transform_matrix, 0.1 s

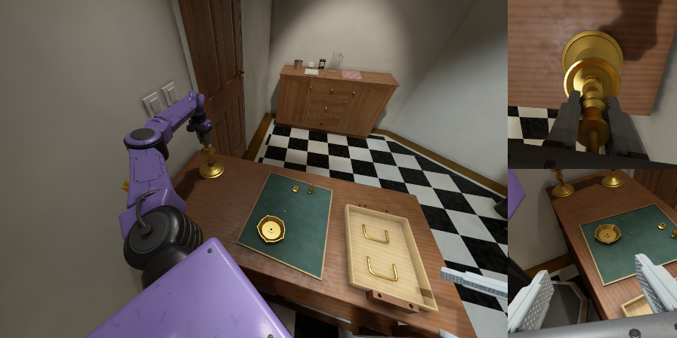R 373 -141 370, -13 83 -55, 97 21 9, 94. L 391 747 208, 0 0 -100, -43 90 0, 29. Base. Head 48 46. Camera 105 60 737, 46 51 -72, 74 -67 0
right matrix: -0.184 0.974 -0.129 0.373 0.522 0.209 0.827 -0.141 0.833 0.085 -0.547 0.370; gripper: 0.094
left matrix: -0.905 -0.426 0.001 0.391 -0.426 0.905 0.002 0.747 -0.002 0.002 -1.000 0.208; gripper: 0.029
base: 0.000 0.000 0.000
head: 0.833 0.807

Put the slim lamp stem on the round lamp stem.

right matrix: -0.185 0.974 -0.129 0.373 0.521 0.209 0.828 -0.141 0.833 0.085 -0.546 0.370
left matrix: -0.905 -0.426 0.002 0.391 -0.426 0.905 0.003 0.748 -0.003 0.002 -1.000 0.203; gripper: 0.000
